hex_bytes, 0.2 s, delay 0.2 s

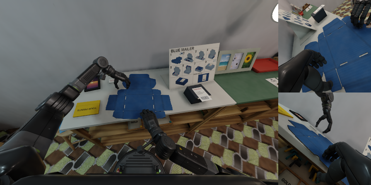R 29 563 248, -18 85 50, -30 -53 79, 46, tips 15 16 124, 21 77 126, 4 77 125, -12 77 122, -28 79 109. L -123 506 470, 0 100 -5, -99 -1 -12, 52, tips 15 -13 124, 21 -80 126, 4 -80 125, -12 -81 122, -28 -83 109. Base. Head 0 48. Camera 1385, 0 77 64, 100 0 0

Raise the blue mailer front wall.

80080080080080080085B8008008008008008008008008008008008008008008007EC7F38C5800800800744800800800800800800800800800800800800800800800800800800800800
